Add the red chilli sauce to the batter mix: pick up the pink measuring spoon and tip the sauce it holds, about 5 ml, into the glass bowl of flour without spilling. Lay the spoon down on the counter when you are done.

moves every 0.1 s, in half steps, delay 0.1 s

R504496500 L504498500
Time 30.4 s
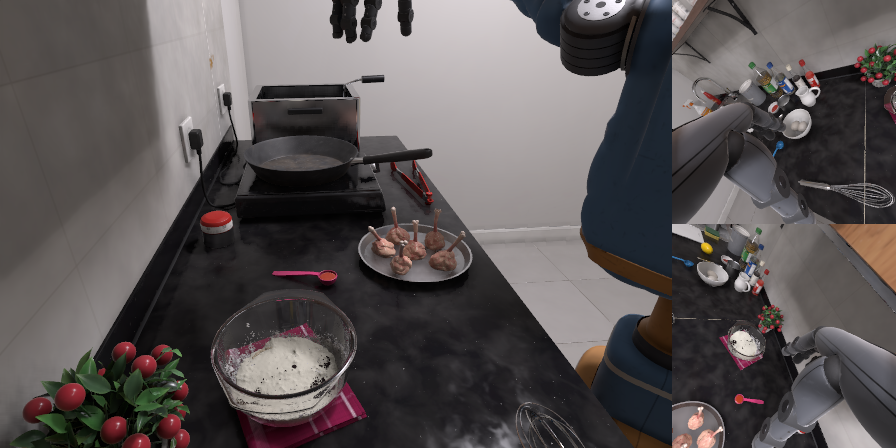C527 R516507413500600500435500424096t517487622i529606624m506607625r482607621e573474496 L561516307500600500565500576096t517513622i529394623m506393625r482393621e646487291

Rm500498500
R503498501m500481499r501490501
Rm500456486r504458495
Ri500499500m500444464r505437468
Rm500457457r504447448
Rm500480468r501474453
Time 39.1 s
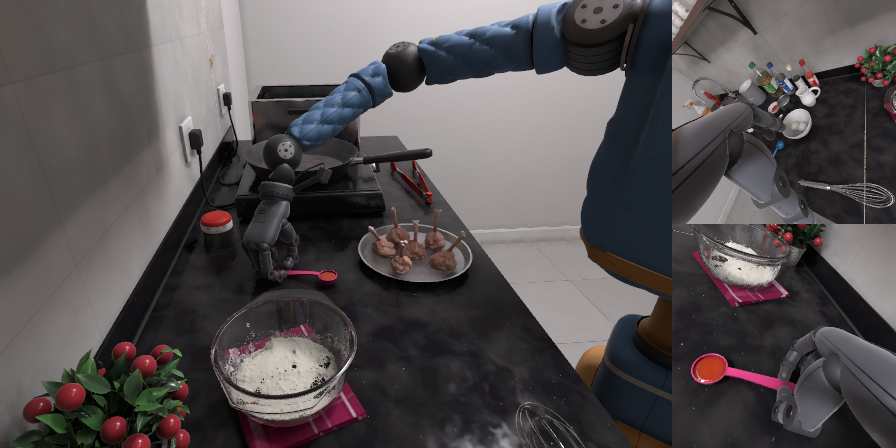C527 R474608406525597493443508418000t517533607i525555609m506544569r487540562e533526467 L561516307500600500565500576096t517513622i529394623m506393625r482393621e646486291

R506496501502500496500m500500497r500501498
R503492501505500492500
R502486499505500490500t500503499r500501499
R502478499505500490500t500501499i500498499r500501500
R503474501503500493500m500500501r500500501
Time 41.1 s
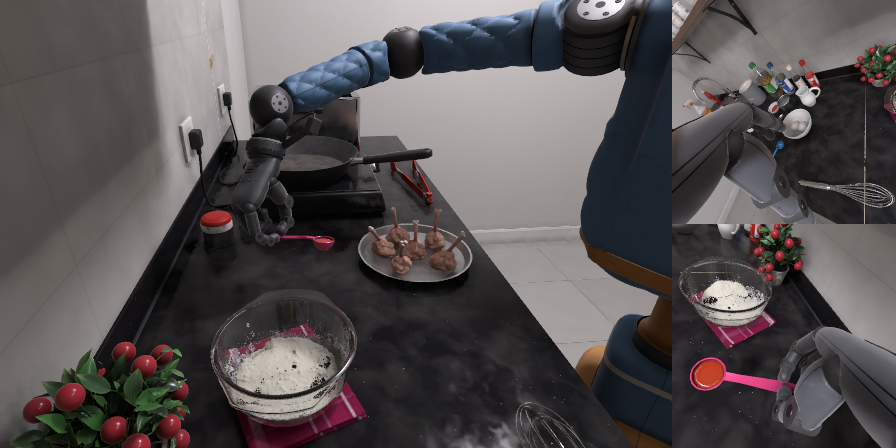C527 R473586400532594494436517425000t517534608i525553609m506544568r487541560e532520468 L561516307500600500565500576096t517513622i529394623m506393625r482393621e646486291

R492474415500522500500
R491484414500522500500
R491490414500520500500
R492496415498520501500e480514435
R494500419498522501500
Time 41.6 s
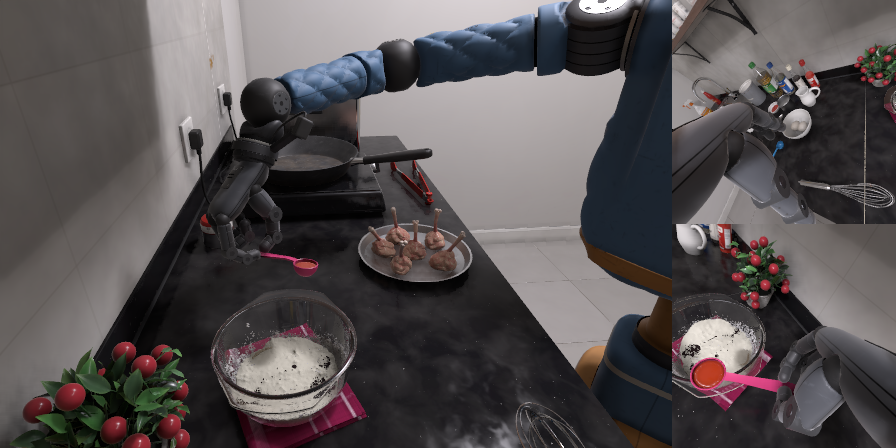C527 R470580375531594487422517441000t517534608i525553609m506544568r487541560e527524455 L561516307500600500565500576096t517513622i529394623m506393625r482393621e646486291

R496500429501520502500
R500500443501518502500
R501498464501512502500
R503496482503506501500
R503496493
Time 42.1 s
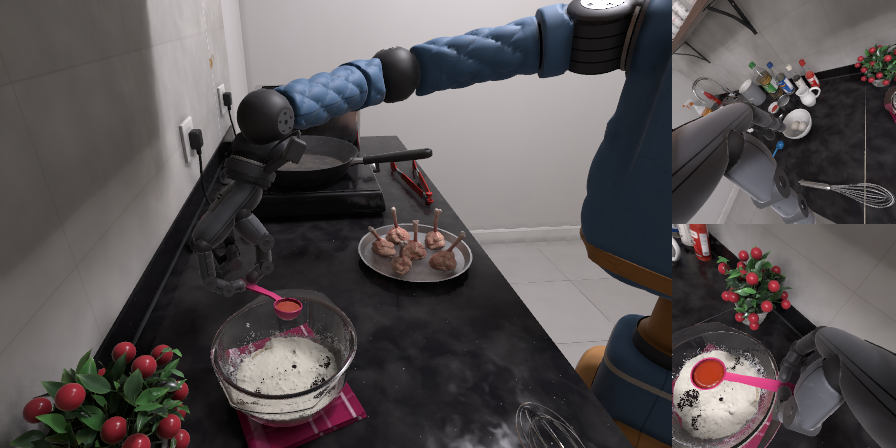C527 R469581359528595483413517453000t517534608i525553609m506544568r487541560e525526442 L561516307500600500565500576096t517513622i529394623m506393625r482393621e646486291

hold
R503496501499500503500
hold
hold
hold
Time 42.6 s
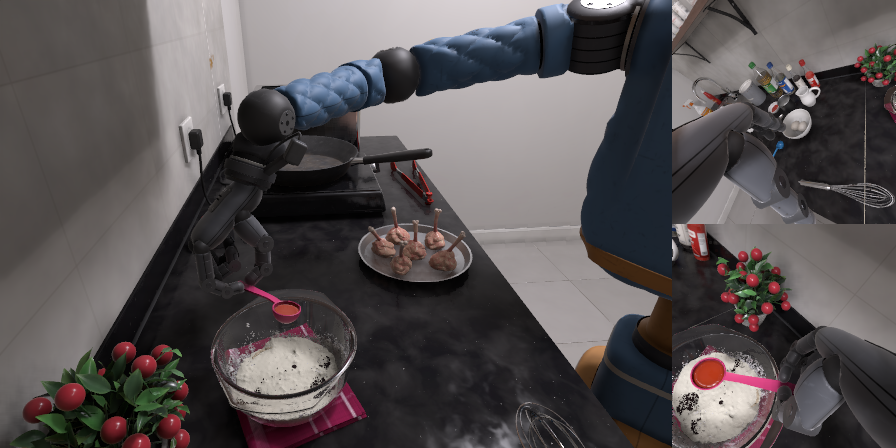C527 R468580359527595484413517454000t517534608i525553609m506544568r487541560e524526441 L561516307500600500565500576096t517513622i529394623m506393625r482393621e646486291

hold
R506498501
hold
hold
hold
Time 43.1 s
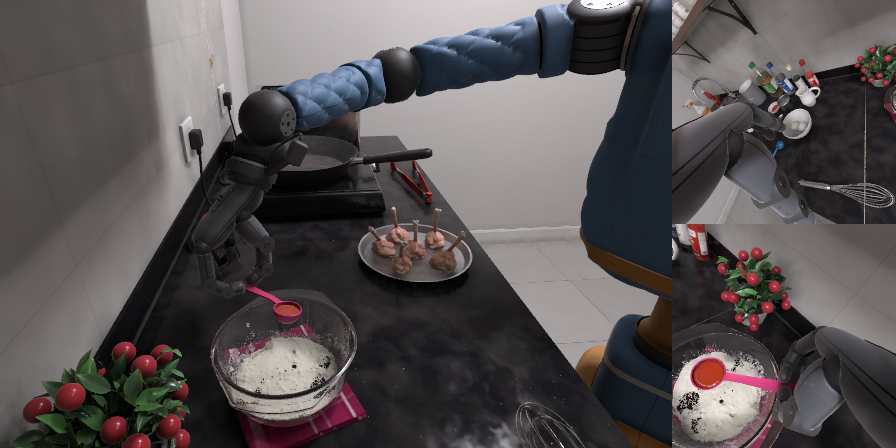C527 R469581359527595484413517454000t517534608i525553609m506544568r487541560e524526441 L561516307500600500565500576096t517513622i529394623m506393625r482393621e646486291

R503494501507500500500
R502488499514500503500
R501478494524496508500
R501472494535494511500
R501468494541492512500
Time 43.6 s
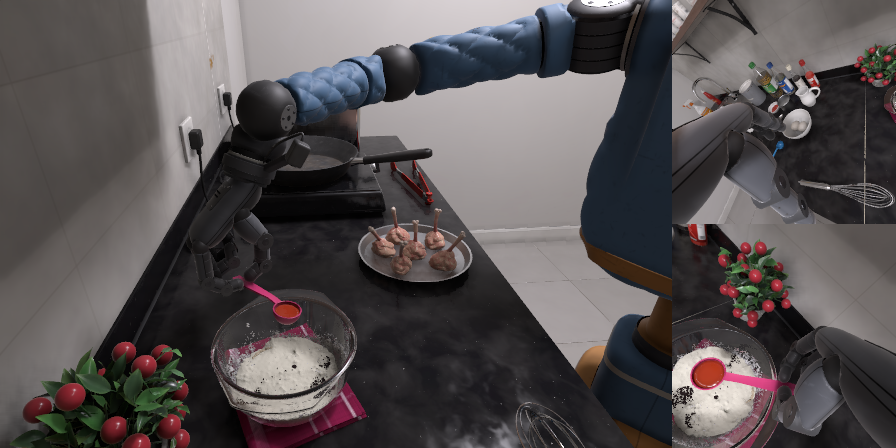C527 R468579359524597494413519455000t517534608i525553609m506544568r487541560e524525438 L561516307500600500565500576096t517513622i529394623m506393625r482393621e646486291

R500468493542490514500
R499468491542490514500
R501470490540490515500
R501468487541490517500
R503468486542490518500
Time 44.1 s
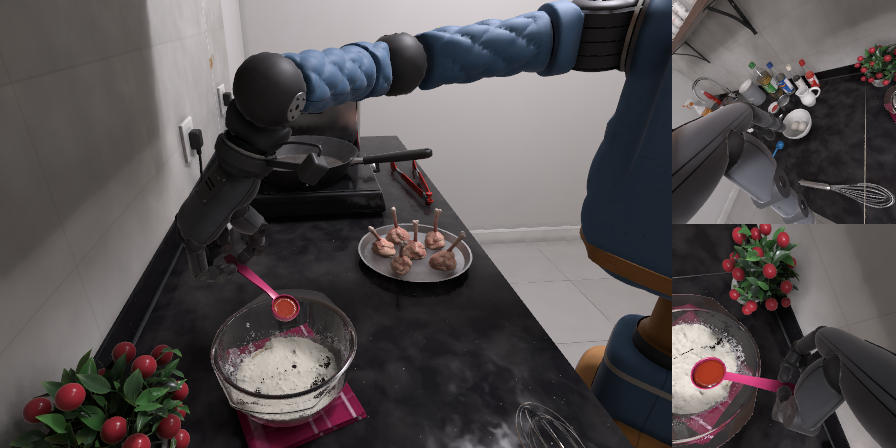C527 R467571358511594532414525456000t517534608i525553609m506544568r487541560e523520422 L561516307500600500565500576096t517513622i529394623m506393625r482393621e646486291

R505468482541490519500
R507468481539490518500
R511466479539490518500e519480429
R511466476541492519500
R513466475540492522500
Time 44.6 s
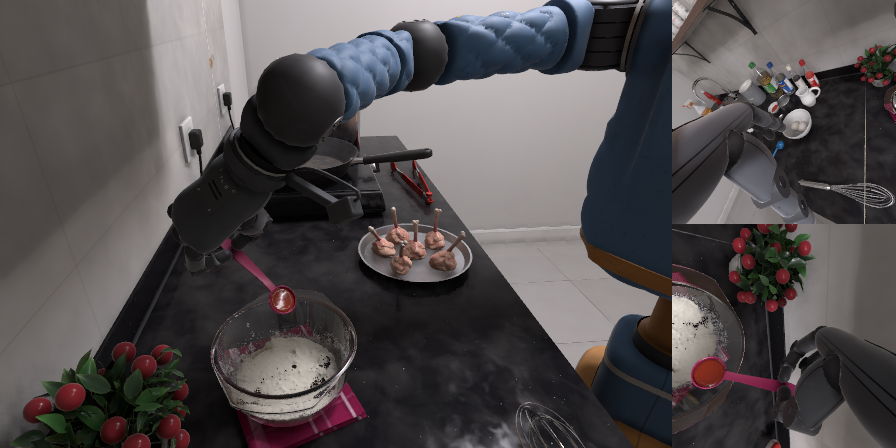C527 R467563354491575565413527458000t517534608i525553609m506544568r487541560e526515404 L561516307500600500565500576096t517513622i529394623m506393625r482393621e646486291

R515468474537490522500
R515468474537490522500
R516472473538490523500
R521474473538490523500t500502499i500498499m500500501r500500501
R521476473538490523500
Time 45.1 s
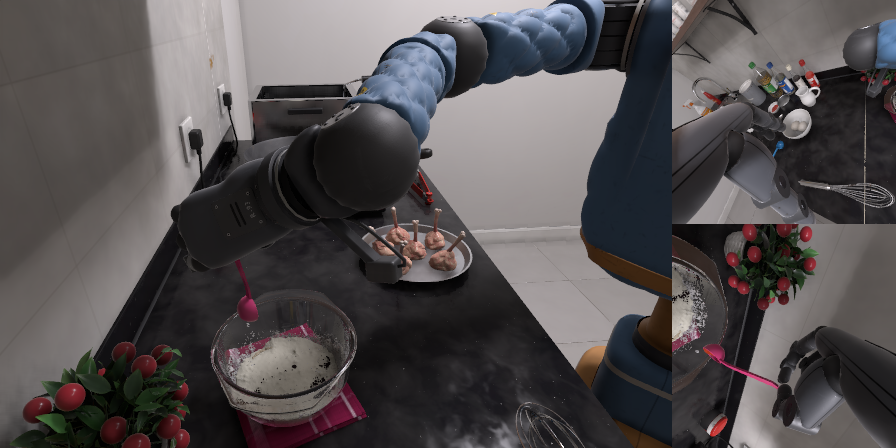C527 R469553347470540587411522459000t518536607i524552608m506544568r487541560e534514388 L561516307500600500565500576096t517513622i529394623m506393625r482393621e646486291

R522480474537490524500t500504500i500498501m500500507r500499507
R520484476534490524500r500499506
R515488486521494515500t500504501
R508494497509498506500t500504500
Rt500502498i500497498m500500499
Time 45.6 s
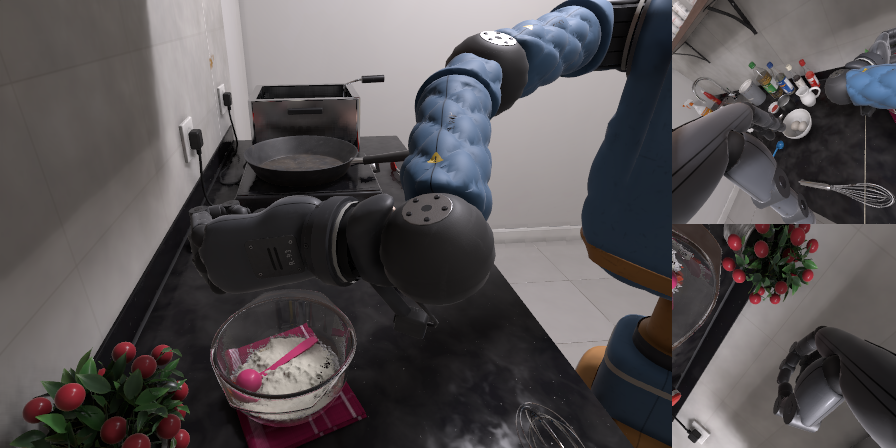C527 R473548341460509591411517458000t518539608i524551609m506544575r487540567e542518377 L561516307500600500565500576096t517513622i529394623m506393625r482393621e646486291

Rt501503498i500496498m500500497r500500497
Rt500502498i500497498
Rm500500497r500500497
Rm500500497r500500497
Rm500500497r500501498
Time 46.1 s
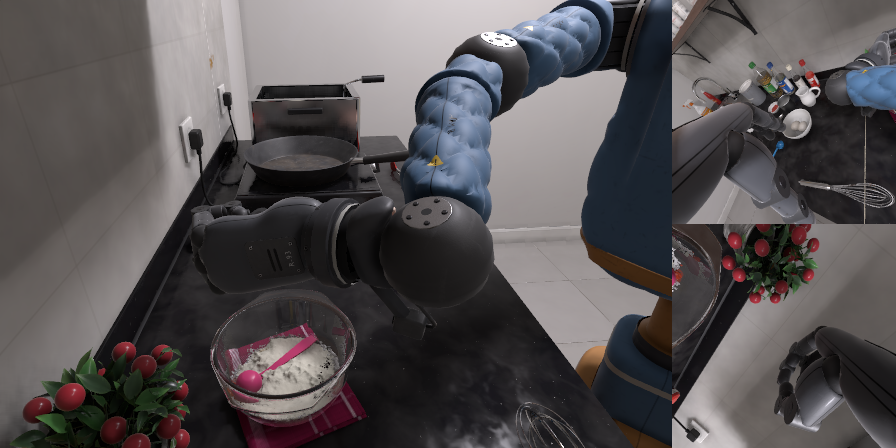C527 R473548341459509591411517458000t517539607i524550609m506544571r487540564e542518377 L561516307500600500565500576096t517513622i529394623m506393625r482393621e646486291

Rr500501498
hold
hold
Rt501502499
Ri500499499
